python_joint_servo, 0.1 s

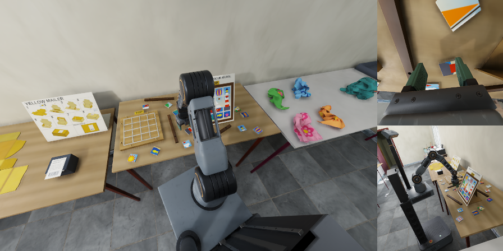R joints 13 42 107 0 31 -17, 490 -101 47, 0 0 -100, 7 -100 0, 62. Torso joints 584. Base. Camera 5 131 753, 53 -29 -80, -48 -88 0
arm.servo_j([0.230, 0.738, 1.863, -0.002, 0.539, -0.300])
arm.gripper.move(0.062)
torso.move(0.584)
base.move(0.000, 0.000, 0.000)

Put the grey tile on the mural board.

arm.servo_j([0.238, 0.733, 1.876, -0.002, 0.532, -0.320])
